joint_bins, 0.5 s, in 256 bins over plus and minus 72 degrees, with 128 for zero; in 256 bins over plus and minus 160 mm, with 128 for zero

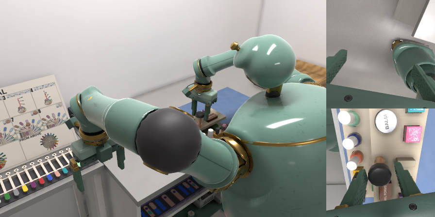R joints 117 29 -93 115 135 -107 20, 445 -80 130, 1 0 -100, 99 17 1, 47. L joints 37 139 -24 126 156 -84 33, 328 437 217, 0 0 -100, 0 -100 0, 110. Torso joints 204. Base. Camera -184 672 745, 64 -56 -52, -66 -75 0

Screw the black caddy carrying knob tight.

110 126 148 127 133 102 43 109 128 128 128 128 128 128 128 255 127 128 128 128
